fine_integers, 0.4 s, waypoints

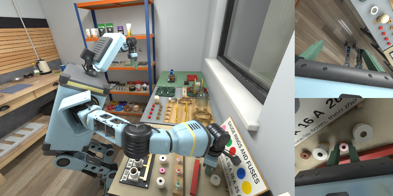R 537 -606 869, 0 0 -100, -79 -61 0, 25. L 479 282 1157, 0 0 -100, 0 -100 0, 110. Base. Camera 164 -874 1461, 30 83 -47, 93 -37 -6
53727,-60642,86914,-28197,13848,-24,2466,47853,28203,115685,31409,26,-1,11000,0,0,0

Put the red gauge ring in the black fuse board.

53686,-60556,88514,-28200,13851,-24,3,47857,28201,115685,31410,26,-1,11000,-8,-2,-1
